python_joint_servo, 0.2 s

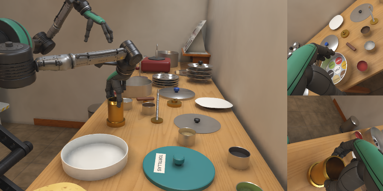R joints 94 -8 -81 38 117 -87 -81, 510 138 95, 0 0 -100, -60 80 0, 53, tips 15 14 124, 24 81 125, 6 82 125, -10 40 65, -21 39 58. L joints -34 77 86 120 92 -98 18, 358 426 296, 0 0 -100, -100 0 0, 96, tips 15 12 123, 21 -106 124, 4 -106 125, -13 -107 122, -28 -104 102. Torso joints 234. Base. Camera 712 -647 384, -11 94 -31, 99 12 2
right.servo_j([1.646, -0.145, -1.415, 0.657, 2.038, -1.521, -1.422])
right.gripper.move(0.053)
right.move_thumb(0.015, 0.014, 0.124)
right.move_index(0.024, 0.081, 0.125)
right.move_middle(0.006, 0.082, 0.125)
right.move_ring(-0.010, 0.040, 0.065)
right.move_little(-0.021, 0.039, 0.058)
left.servo_j([-0.587, 1.347, 1.508, 2.102, 1.601, -1.707, 0.311])
left.gripper.move(0.096)
left.move_thumb(0.015, 0.012, 0.123)
left.move_index(0.021, -0.106, 0.124)
left.move_middle(0.004, -0.106, 0.125)
left.move_ring(-0.013, -0.107, 0.122)
left.move_little(-0.028, -0.104, 0.102)
torso.move(0.234)
base.move(0.000, 0.000, 0.000)

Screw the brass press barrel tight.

right.servo_j([1.615, -0.010, -1.427, 0.902, 1.987, -1.339, -1.151])
right.gripper.move(0.036)
right.move_thumb(0.019, 0.057, 0.110)
right.move_index(0.022, 0.059, 0.121)
right.move_middle(0.005, 0.059, 0.119)
right.move_ring(-0.010, 0.040, 0.062)
right.move_little(-0.020, 0.040, 0.055)
left.servo_j([-0.589, 1.351, 1.505, 2.098, 1.600, -1.704, 0.310])
